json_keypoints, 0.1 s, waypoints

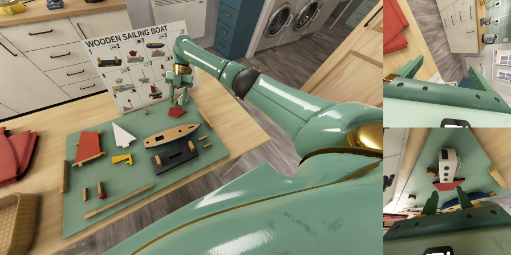R 567 -153 58, -39 38 -84, -62 -78 -6, 44. L 635 396 429, 76 -1 -65, 55 -50 66, 110. Base. Camera 168 -31 488, 48 -23 -85, -44 -90 0
{"right": {"points": [613.7, -197.8, 159.0, 586.6, -127.8, 60.1, 546.6, -177.6, 56.4]}, "left": {"points": [543.6, 397.1, 506.9, 671.3, 363.5, 472.5, 599.2, 428.9, 386.3]}, "base": [0.0, 0.0, 0.000]}

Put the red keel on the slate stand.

{"right": {"points": [615.2, -202.5, 151.7, 587.8, -131.8, 53.4, 544.0, -178.4, 52.8]}, "left": {"points": [542.9, 396.7, 506.1, 671.0, 364.0, 472.4, 598.7, 428.5, 385.7]}, "base": [-0.6, 0.3, 0.000]}
